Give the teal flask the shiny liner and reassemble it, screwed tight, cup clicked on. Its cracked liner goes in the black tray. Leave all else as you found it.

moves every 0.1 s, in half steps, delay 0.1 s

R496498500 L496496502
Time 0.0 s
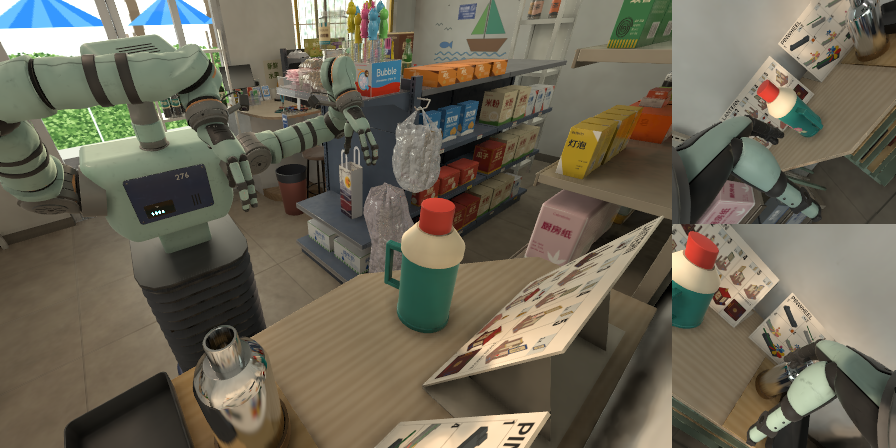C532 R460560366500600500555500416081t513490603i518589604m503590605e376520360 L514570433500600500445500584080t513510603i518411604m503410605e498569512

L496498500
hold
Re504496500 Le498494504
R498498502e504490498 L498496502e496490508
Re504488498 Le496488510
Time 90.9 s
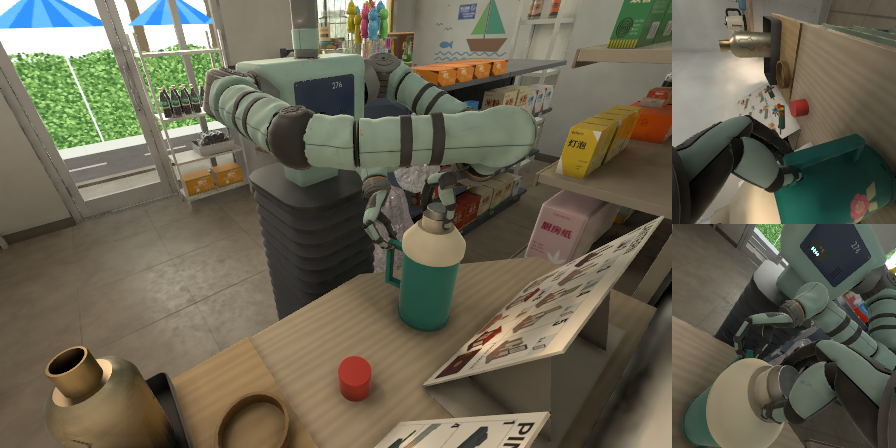C532 R547580372500600500470500596043t510512604i518567605m504569605e487538365 L529604386556570456562500579012t513476605i518451605m504451605e586560453

R502496504500508500500
R500498504500508500500t509542483m499483495
R500498504500508500500
R502498504500508500500
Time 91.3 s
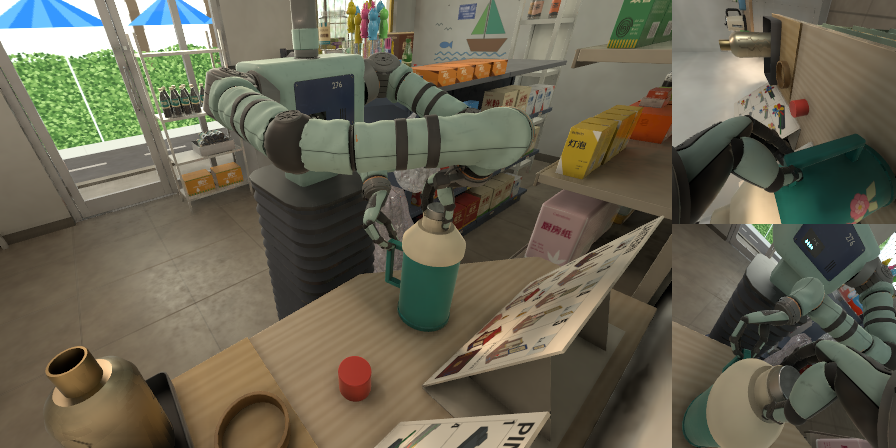C532 R547580372500600500477500597043t509512604i519567605m504569605e485539364 L529604386556570456562500579012t513476605i518451605m504451605e586560453

R502498504500508500500t510543483
R502496504500508500500
R500498502500496500500 L500498502500500500500
R498498502500494500500
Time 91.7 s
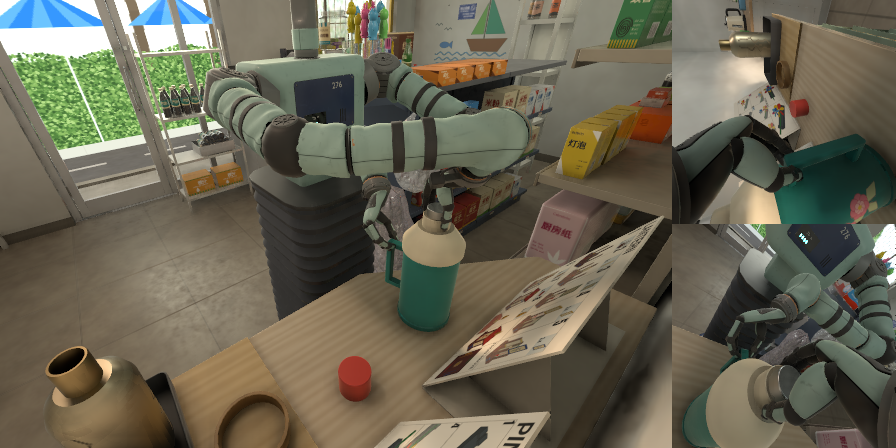C532 R547580372499600500481499598043t510512604i519567605m503568605e484540364 L529604386556570456562500579012t513476605i518451605m504451605e586560453

R500496504
hold
Rt509543483m501484496
R500496504500496500500t505524495i499485497m500492498 Li498529483
R500496504498488498500t499500500i500499500m500499500
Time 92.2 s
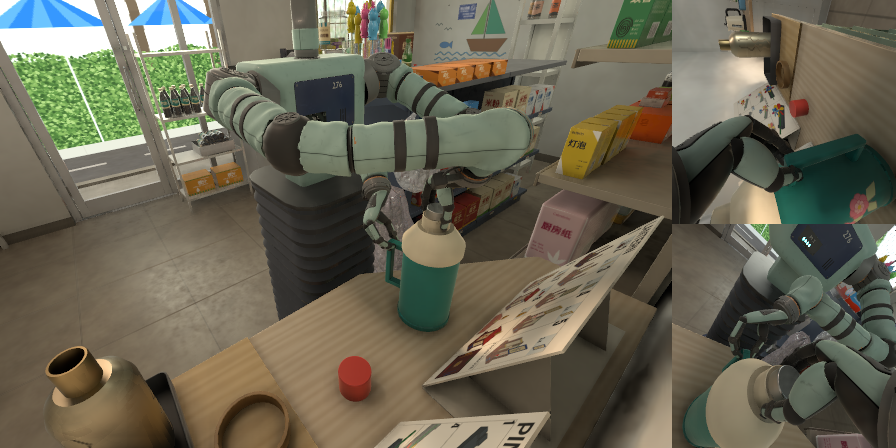C532 R547580372499600500479499598043t511512604i518567605m502568605e485540364 L530604386556570456562500579012t513476605i518451605m504451605e586560453

R500496504498484498500t499499500i500501500m500501500
R500498504500488500500t499499500i500502500m500502500
R500498502500494500500t499499500i500502500m500503500
R498496502500494500500t499499499i500502500m500503500
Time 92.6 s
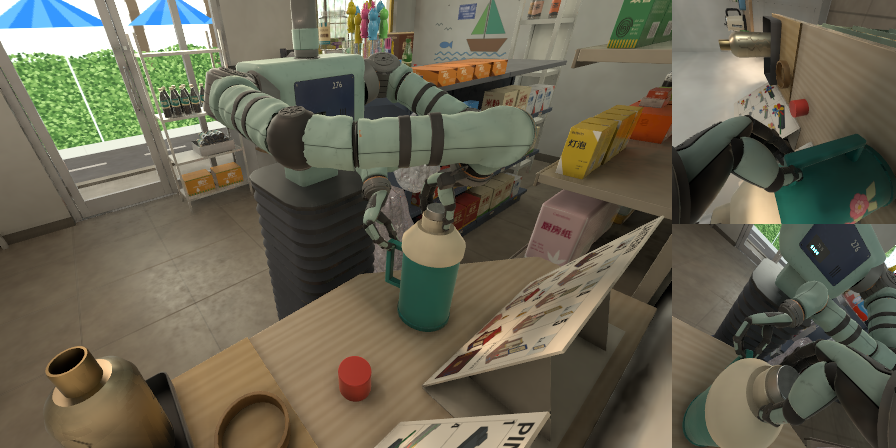C532 R547580372500600500470500595048t512508605i518569605m502569605e487538365 L530604386556570456562500579012t513476605i518451605m504451605e586560453

R498490504500500500500t500492499i500508500m500508500
R498478504500510500500t500487499i500513500m501513500
R496456502500518500500t501485500i499515500m501516500
R496430500500524500500t501489500i499511499m501512500
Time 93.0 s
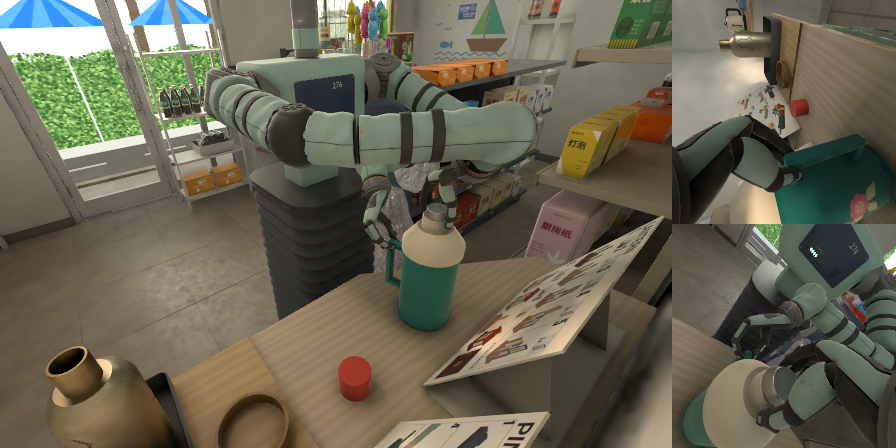C532 R547578372500600500471500596063t512502604i518577606m502577605e486537364 L530604386556570456562500579012t513476605i518451605m504451605e586560453

R479430481500528500500
R452454454500530500500i500501500m500501500
R433484435500530500500
R426506426500530500500e425520468
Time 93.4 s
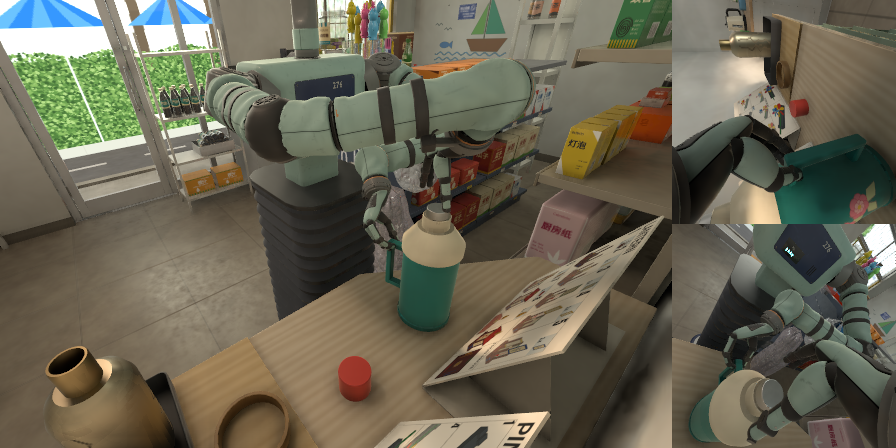C532 R542565367500600500492500600081t513491604i518588605m503589605e478533359 L530604386556570456562500579012t513476605i518451605m504450605e586560453

R427526430500530500500e425534476
R435548439502530500500
R443564443500528500500
R447570447500528502500
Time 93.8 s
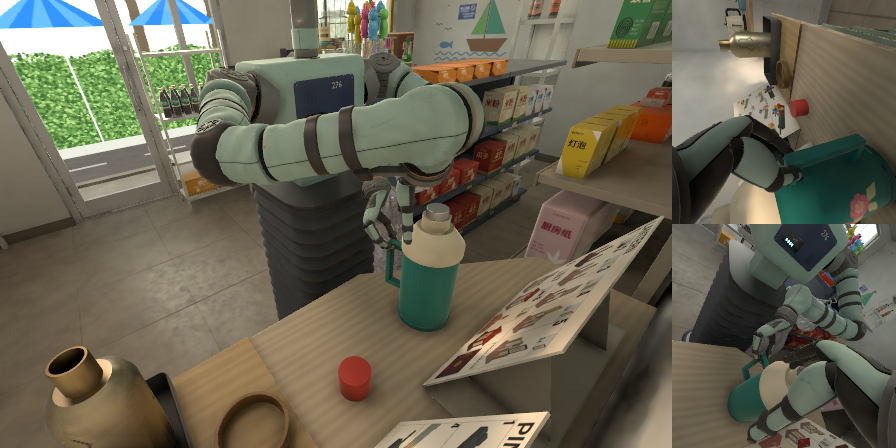C532 R527571351501600500515500599081t513491604i518587605m503588605e460540353 L529604386556570456562500579012t513476605i518451605m504451605e586560453

R448574449500530502500
R450576449498530500500
R452578454498530500500
R458582460500530500500
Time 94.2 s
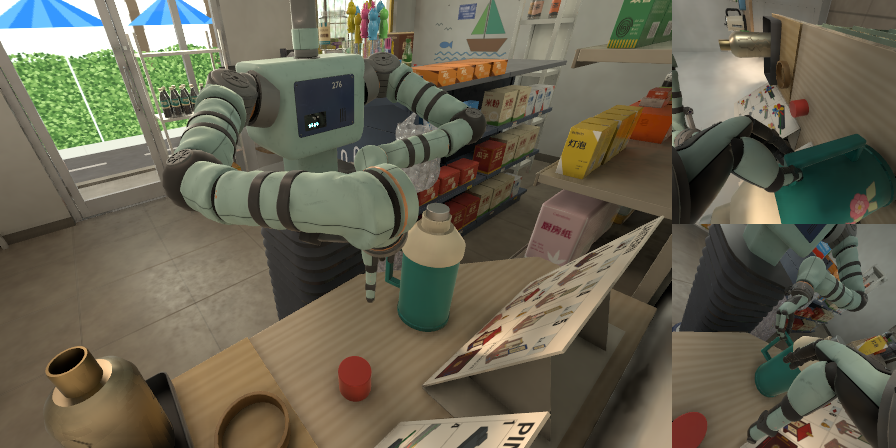C532 R515588339500600500537500593081t513491604i518587605m503588605e448550353 L529604386556570456562500579012t513476605i518451605m504451605e586560453

R466588468500528500500
R475594477498528500500
R483594485498528500500
R490590494498522500500
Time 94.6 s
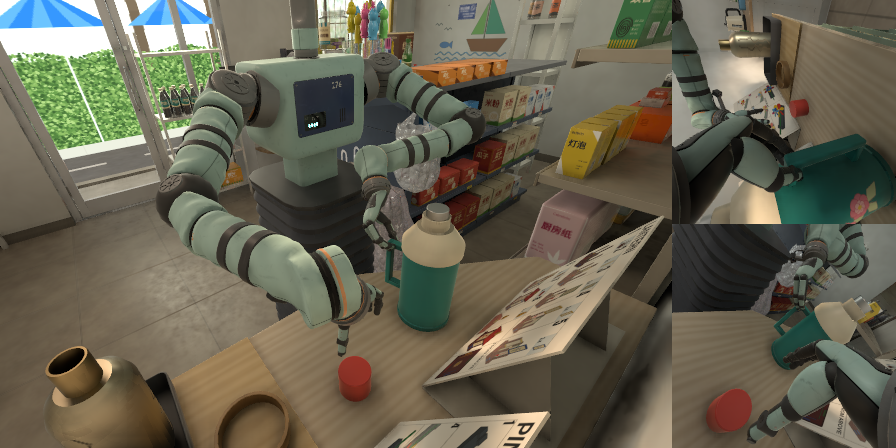C532 R508609331500600500557499582081t513491604i518587605m503588605e442560356 L529604386556570456562500579012t513476605i518451605m504451605e586560453

R498572498498514500500
R500548502e515528513
R500524504
hold
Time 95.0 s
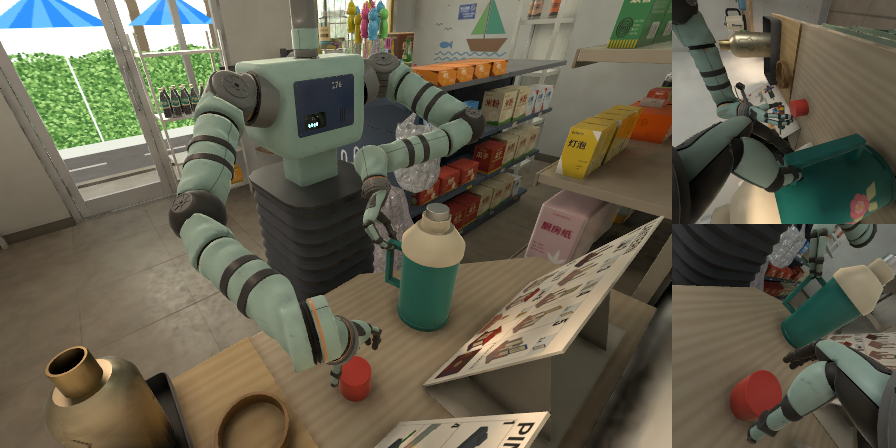C532 R506626329500600500566500575081t513491604i518587605m503588605e443568360 L529604386556570456562500579012t513476605i518451605m504451605e586560453

hold
hold
R502514502t500507501i500495501m500496500
R502528504
